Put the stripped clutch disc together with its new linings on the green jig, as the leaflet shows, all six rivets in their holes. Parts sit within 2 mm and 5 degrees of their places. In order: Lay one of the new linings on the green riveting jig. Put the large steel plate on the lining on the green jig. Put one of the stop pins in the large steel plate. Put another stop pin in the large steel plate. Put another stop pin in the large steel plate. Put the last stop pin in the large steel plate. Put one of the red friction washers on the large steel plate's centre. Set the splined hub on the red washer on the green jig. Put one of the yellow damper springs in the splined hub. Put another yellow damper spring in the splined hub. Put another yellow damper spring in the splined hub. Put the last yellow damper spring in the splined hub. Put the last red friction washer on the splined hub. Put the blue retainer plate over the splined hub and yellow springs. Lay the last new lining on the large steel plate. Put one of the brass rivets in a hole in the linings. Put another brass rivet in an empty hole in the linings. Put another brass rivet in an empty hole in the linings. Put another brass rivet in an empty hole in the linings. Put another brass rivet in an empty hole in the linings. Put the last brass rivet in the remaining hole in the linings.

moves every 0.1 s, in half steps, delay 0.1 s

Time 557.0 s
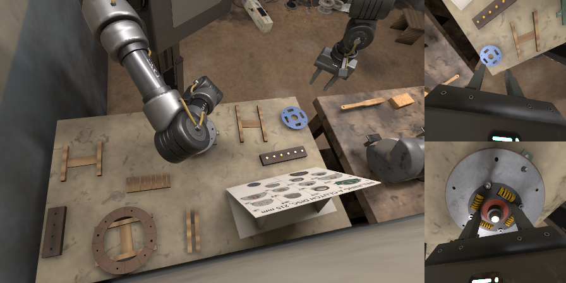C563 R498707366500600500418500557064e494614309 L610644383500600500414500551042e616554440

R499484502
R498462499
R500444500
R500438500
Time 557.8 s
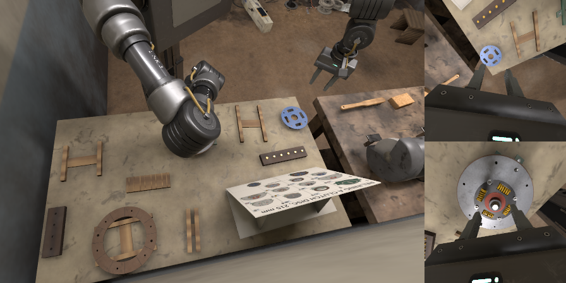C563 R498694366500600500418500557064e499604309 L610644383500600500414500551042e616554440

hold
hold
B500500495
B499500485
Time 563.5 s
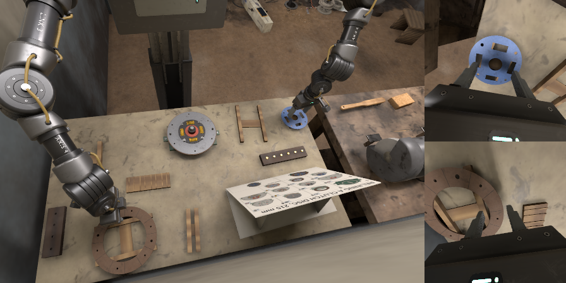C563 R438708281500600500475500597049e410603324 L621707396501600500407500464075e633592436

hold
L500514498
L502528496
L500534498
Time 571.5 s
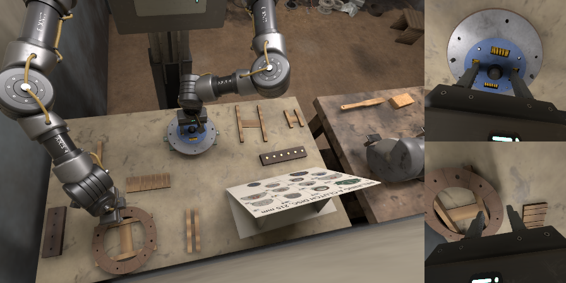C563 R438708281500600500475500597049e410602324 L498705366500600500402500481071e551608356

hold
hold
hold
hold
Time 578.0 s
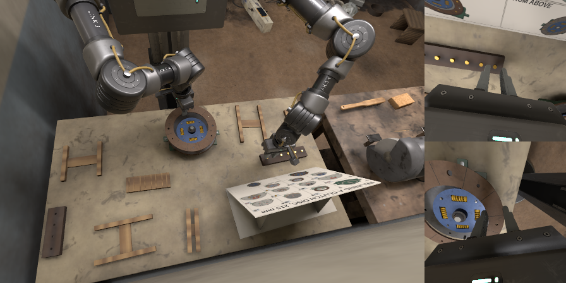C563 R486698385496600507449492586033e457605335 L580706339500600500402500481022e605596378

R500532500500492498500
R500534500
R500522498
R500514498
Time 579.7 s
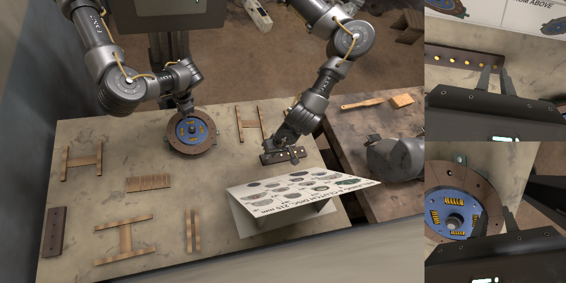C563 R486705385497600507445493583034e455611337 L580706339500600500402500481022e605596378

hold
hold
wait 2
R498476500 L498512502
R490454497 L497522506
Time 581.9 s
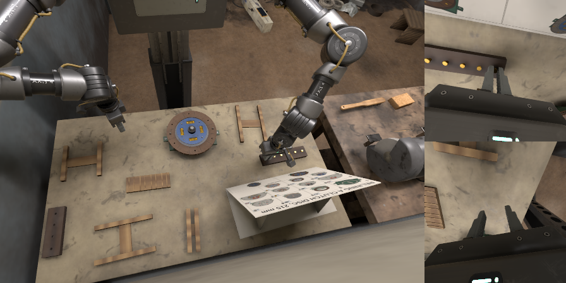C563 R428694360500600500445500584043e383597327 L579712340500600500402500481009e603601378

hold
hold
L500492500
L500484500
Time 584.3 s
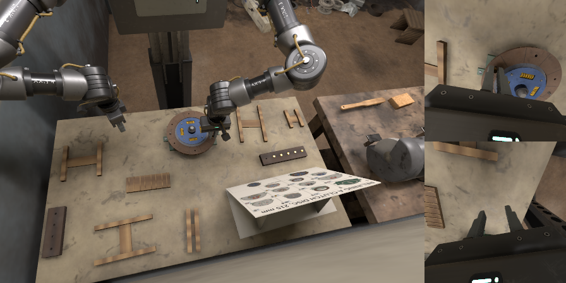C563 R428694360500600500445500584043e384597327 L520704358500600500402500481009e572603359

hold
hold
L498500498
L498502498
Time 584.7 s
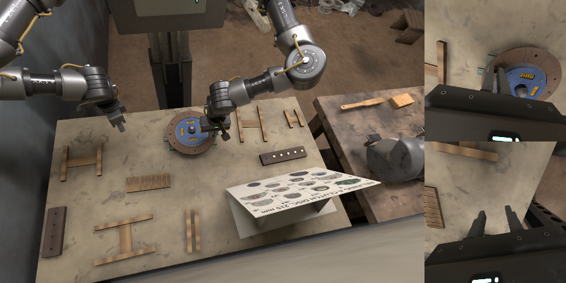C563 R428694360500600500445500584043e384597327 L520704358500600500402500481009e572603360

L498506500
L500508502
L500508500
L500510500
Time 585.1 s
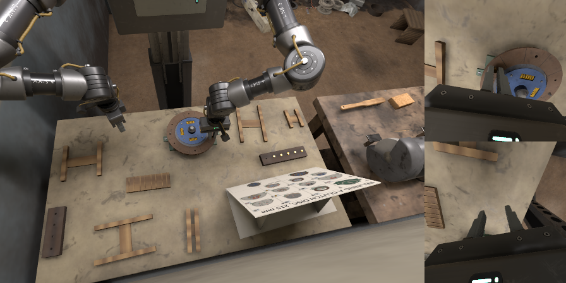C563 R428694360500600500445500584043e384597327 L519705358500600500402500481009e572604360

L500510500
L500510502
L500510500
L500508500
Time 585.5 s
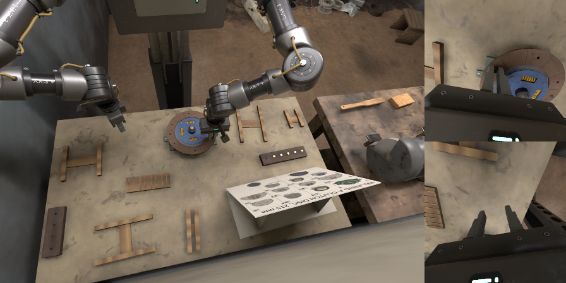C563 R428694360500600500445500584043e384597327 L520707358500600500402500481009e572605360

hold
hold
L500500502
hold
hold
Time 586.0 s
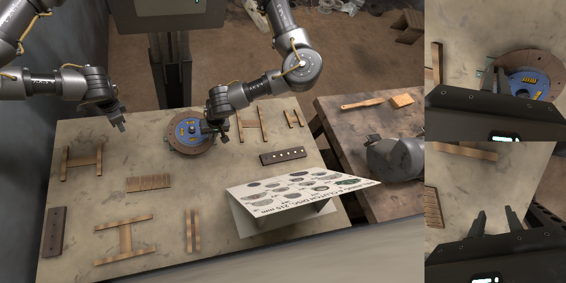C563 R428694360500600500445500584043e384597327 L520708358500600500402500481009e572606360

hold
L500500500500500500510
hold
hold
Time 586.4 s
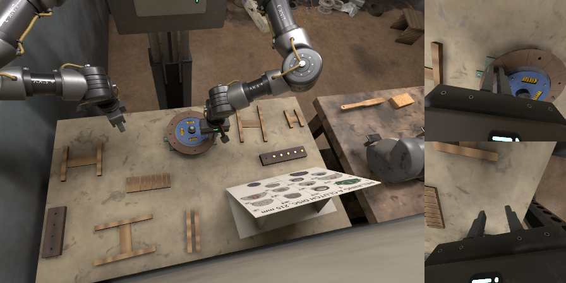C563 R428694360500600500445500584043e384597327 L520708358500600500402500481017e572606360

hold
hold
L500484500
L502462500
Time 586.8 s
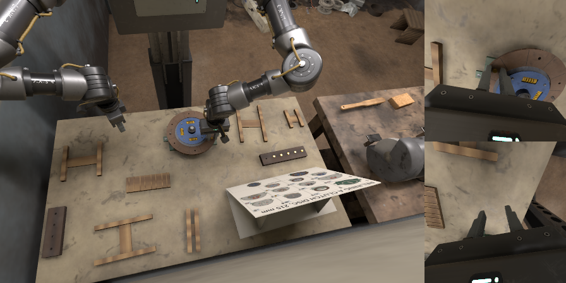C563 R428694360500600500445500584043e384597327 L520708358500600500402500481019e572606360

L523444494
L552440487
L585454479e576446524
L607478475500498500503e587458537
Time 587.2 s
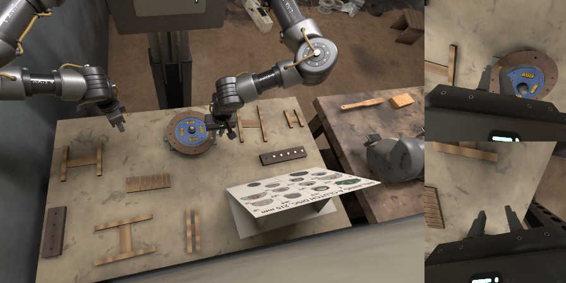C563 R428694360500600500445500584043e384597327 L526697356500600500402500481019e577599360

R502500500 L620498473
L622504473500500500500
L624506471
L622506471
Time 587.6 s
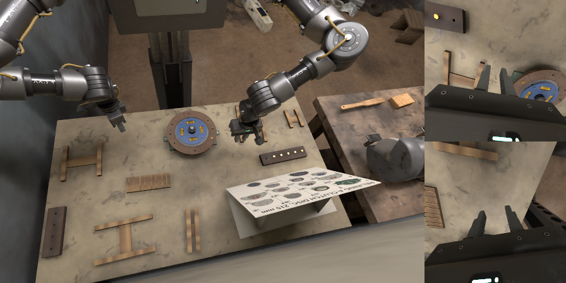C563 R428694360500600500445500584043e384597327 L550696351500600500402500481022e594592369

L620508473
L620512473
L611520474e531496531
L599528476
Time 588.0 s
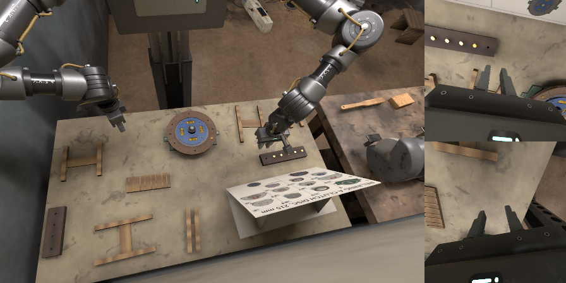C563 R428694360500600500445500584043e384597327 L575698345500600500402500481022e607591380

L570534481
L541538490
L519530496
hold
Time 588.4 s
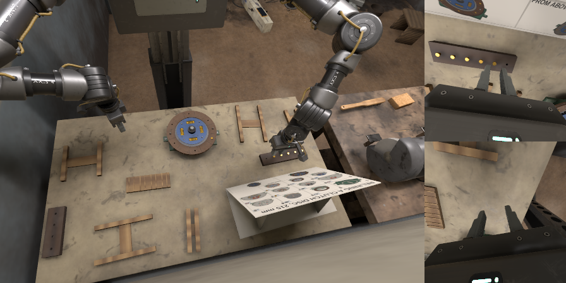C563 R428694360500600500445500584043e384597327 L588705342500600500402500481022e609593383

hold
hold
hold
L498512500
L498524500
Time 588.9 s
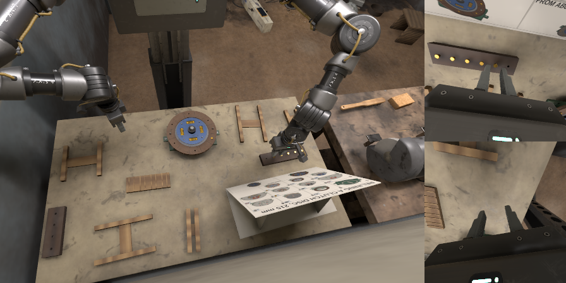C563 R428694360500600500445500584043e384597327 L588706342500600500402500481022e609595383

L498528500
L500524500
L500518500
L500512502
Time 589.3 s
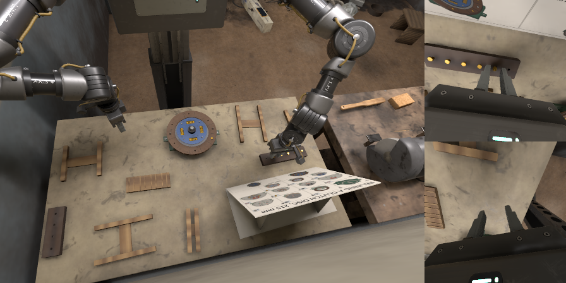C563 R428694360500600500445500584043e384597327 L588711342500600500402500481022e607598382

L500506502
hold
hold
L500500500500500500478
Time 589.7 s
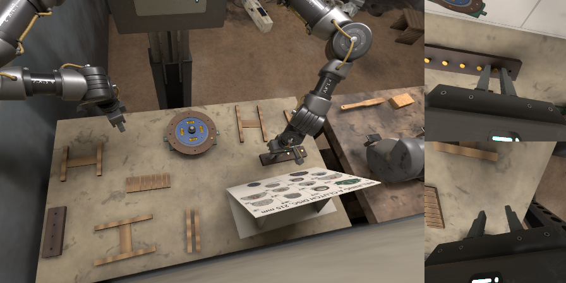C563 R428694360500600500445500584043e384597327 L588712342500600500402500481022e607599382

hold
hold
hold
hold
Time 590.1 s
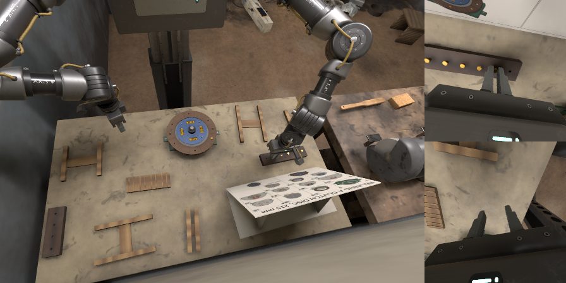C563 R428694360500600500445500584043e384597327 L588713342500600500402500481009e607599382

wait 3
L500492500
L500484500
L500474500
L500464502
L498444502
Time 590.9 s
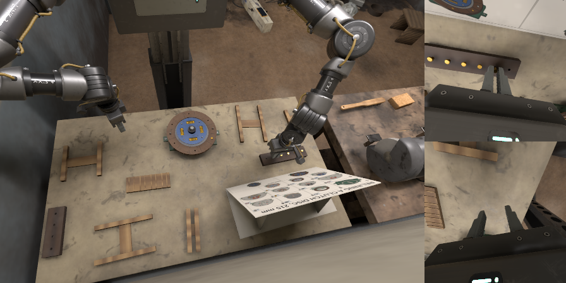C563 R428694360500600500445500584043e384597327 L588710342500600500402500481009e608598382

L487430507
L457426522
L428436539
L402458552
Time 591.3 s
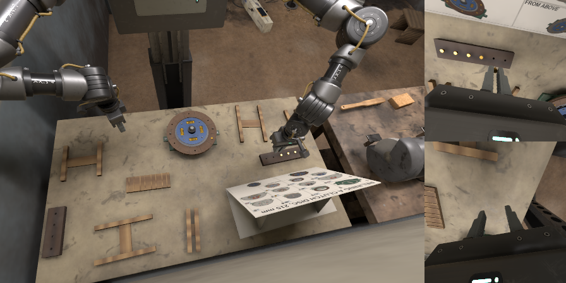C563 R428694360500600500445500584043e384597327 L584697344500600499402500481009e611589384

L391478557
L389494559
L389498559
L389502561
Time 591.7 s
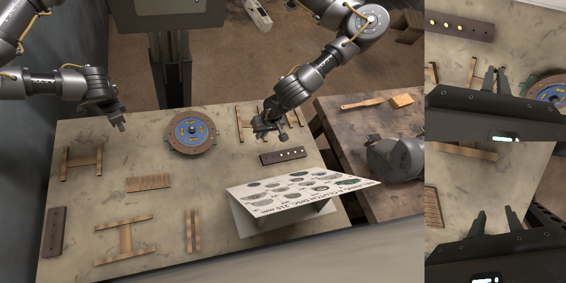C563 R428694361500600500445500584043e384597327 L564691355500600499402500481009e608588380

L389500561
L391500559e420520439
L389500561e402522435
L389504559e390524436
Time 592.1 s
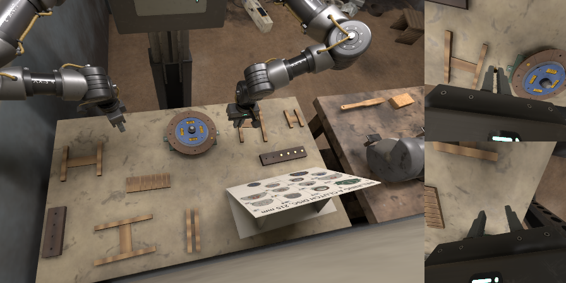C563 R428694360500600500445500584043e384597327 L541691367500600499402500481009e595593370

L393512557
L410532549
L434550537
L461554522
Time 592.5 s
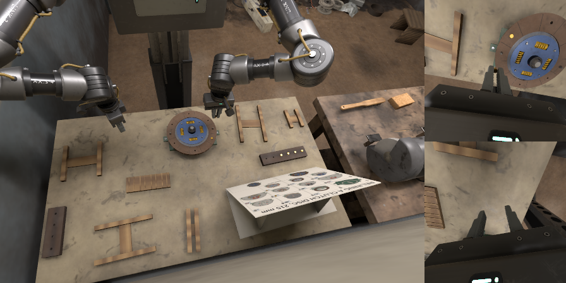C563 R428694360500600500445500584043e384597327 L520694378500600500402500481009e572600359

L485548510
L498528502
hold
L500500500
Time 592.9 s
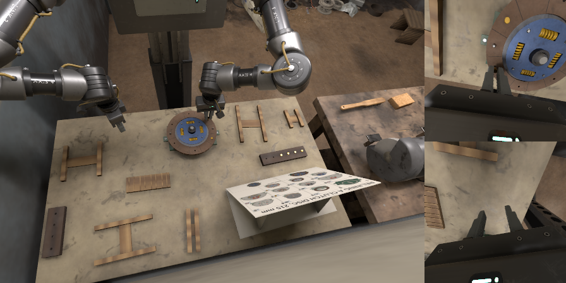C563 R428694360500600500445500584043e384597327 L515703381500600500402500481009e566610359

hold
hold
L500502500
L502506500
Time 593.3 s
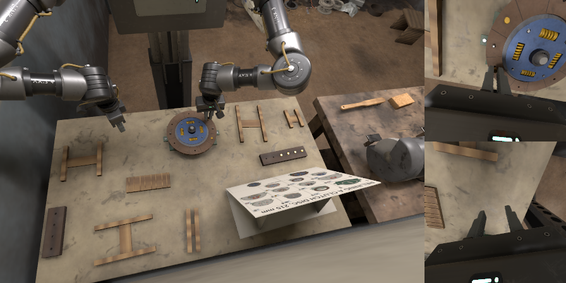C563 R428694360500600500445500584043e384597327 L515703381500600500402500481009e566610359

L500508500
L500510500
L500510500
L500510500
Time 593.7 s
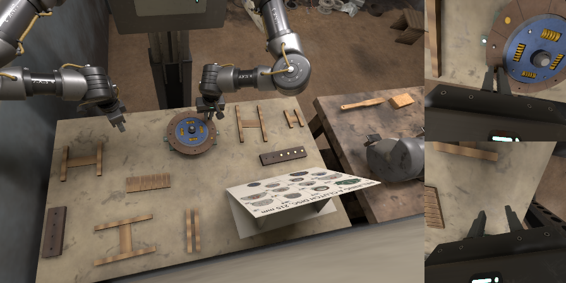C563 R428694360500600500445500584043e384597327 L515705381500600500402500481009e566611360

L500508500
L500508500
L500508500
hold
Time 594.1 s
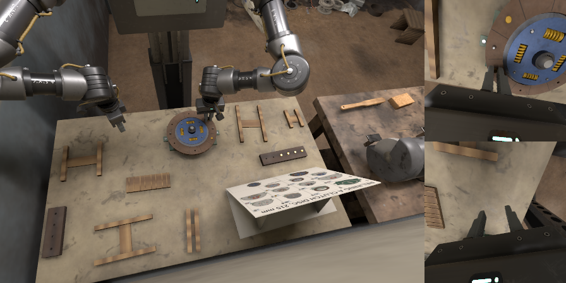C563 R428694360500600500445500584043e384597327 L515707381500600500402500481009e567612361

hold
hold
L500500500500500500510
hold
hold
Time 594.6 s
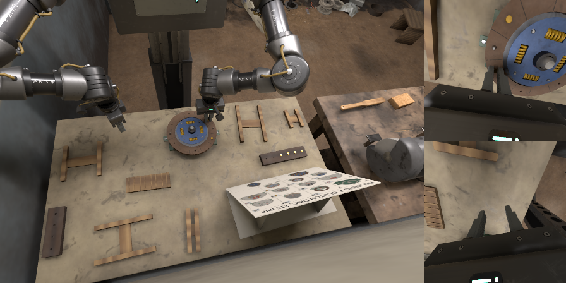C563 R428694360500600500445500584043e384597327 L515708381500600500402500481009e567613361

hold
hold
hold
L502486500
L504460500
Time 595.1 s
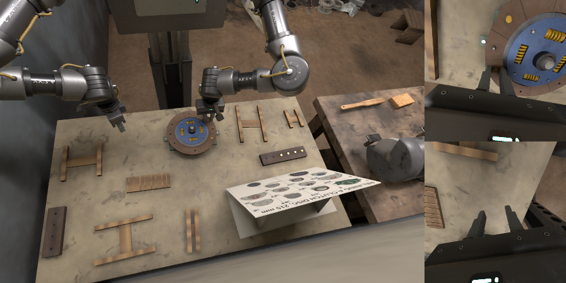C563 R428694360500600500445500584043e384597327 L515707381500600500402500481019e567613361

L521442490
L551438475
L585454461
L608478453e618452545
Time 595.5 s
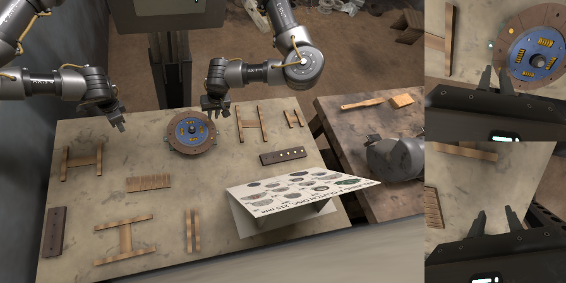C563 R428694360500600500445500584043e384597327 L522696378500600500402500481019e572604360

L618498448500500500503e618464559
L620504446e610470566
L619504444500500500500e599474569
L616504446e582476565
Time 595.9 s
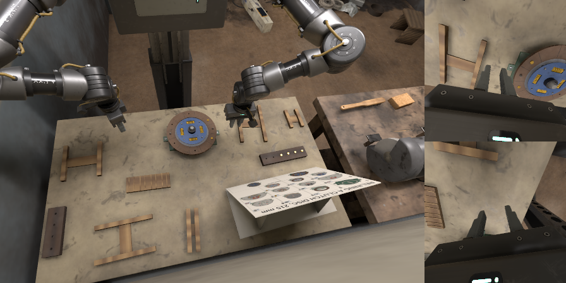C563 R428694360500600500445500584043e384597327 L546696367500600500402500481022e595596371

L616502446
L618504446
L621508444
L621510444
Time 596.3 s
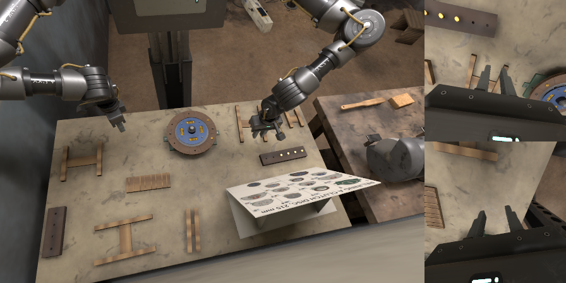C563 R428694360500600500445500584043e384597327 L570696356500600500402500481022e609592383

L612516450
L597526454
L576534466
L547538479e489518489
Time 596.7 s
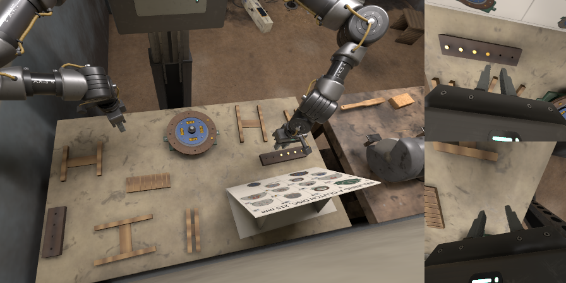C563 R428694360500600500445500584043e384597327 L591701346500600500402500481022e614592388

L523532490
L506518497
hold
hold
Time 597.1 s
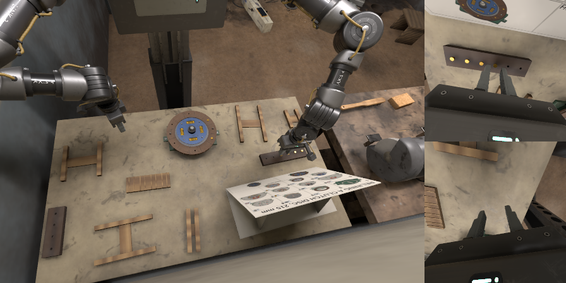C563 R428694360500600500445500584043e384597327 L596706344500600500402500481022e612595387

hold
L500512500
L500524500
L500530500
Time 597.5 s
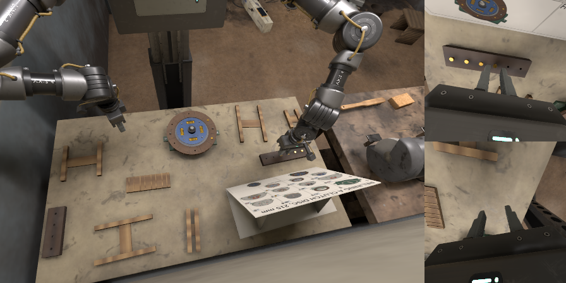C563 R428694360500600500445500584043e384597327 L596707344500600500402500481022e612595387

L500524500
L500516500
L498512502
hold
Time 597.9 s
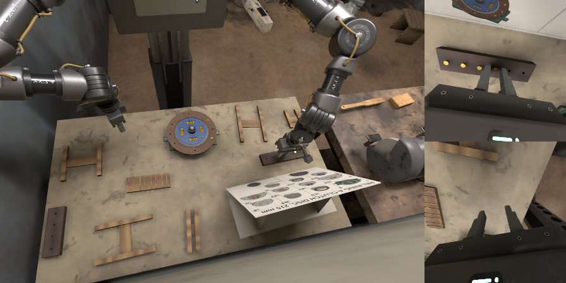C563 R428694360500600500445500584043e384597327 L596712344500600500402500481022e611599386

hold
hold
L500500500500500500478
hold
L500500500
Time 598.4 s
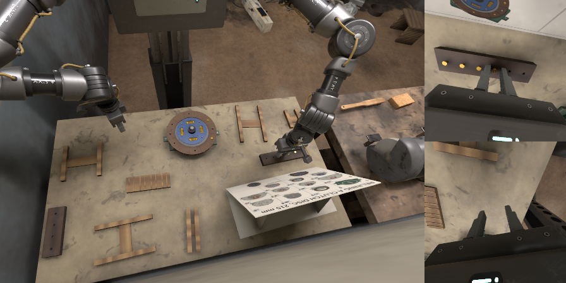C563 R428694360500600500445500584043e384597327 L596712344500600500402500481021e610600386

hold
hold
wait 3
L500492500
L500484500
